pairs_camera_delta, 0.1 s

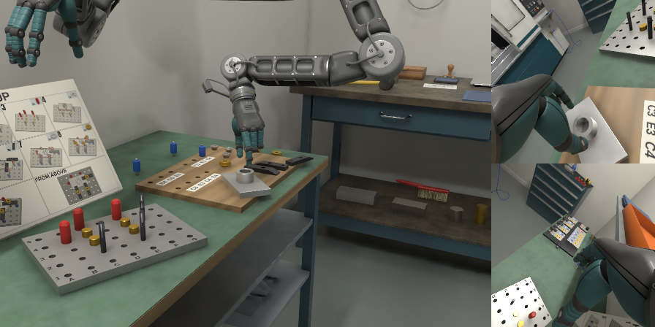R -318 -181 836, -1 95 32, -38 29 -88, 96, tips 15 -12 123, 21 106 124, 4 106 125, -13 107 122. L -3 -16 1228, -1 95 31, -31 -30 90, 37, tips 15 -11 124, 15 -82 125, 7 -44 75, -10 -40 66. Base. Camera 471, 1 -95 -32

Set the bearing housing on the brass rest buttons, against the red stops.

L: position x=+2 y=+19 z=+4 rotation rx=+0.5 ry=-0.5 rz=-0.3 grip=-1 thumb thumb_x=+0 thumb_y=+0 thumb_z=+0 index index_x=+0 index_y=+0 index_z=+0 middle middle_x=+0 middle_y=+0 middle_z=+0 ring ring_x=+0 ring_y=+0 ring_z=+0
